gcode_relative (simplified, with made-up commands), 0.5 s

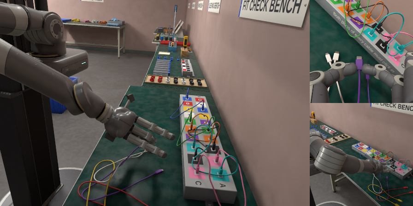R 534 -132 844, 71 37 -60, 66 -65 38, 8, tips 0 -21 159, 30 104 173, 0 11 161, -30 106 172. Base. Camera 689 -799 1280, -20 90 -39, 97 24 6

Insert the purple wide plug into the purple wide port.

G91 G1 X22.7 Y62.5 Z52.7 A-27.6 B-3.9 C22.3 S0.0
M100 (thumb) 0.0 7.7 -5.2
M100 (index) 0.0 0.9 -0.7
M100 (middle) 0.0 -11.4 -9.3
M100 (ring) 0.0 -3.5 1.4
